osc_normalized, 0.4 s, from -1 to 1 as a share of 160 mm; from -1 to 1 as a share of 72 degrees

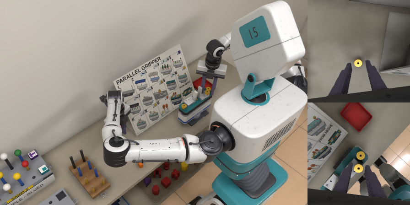R 359 -87 1002, 0 0 -100, -81 -59 0, 35. L 462 360 899, 0 0 -100, 33 -94 1, 40. Base. Camera -320 747 2070, 54 -40 -74, -60 -80 0

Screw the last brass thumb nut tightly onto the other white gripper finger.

[0.001, 0.000, 0.259, 0.000, 0.000, 0.000, 0.45, 0.000, 0.002, 0.094, 0.001, 0.000, 0.204, 0.37, 0.000, 0.000, 0.000]
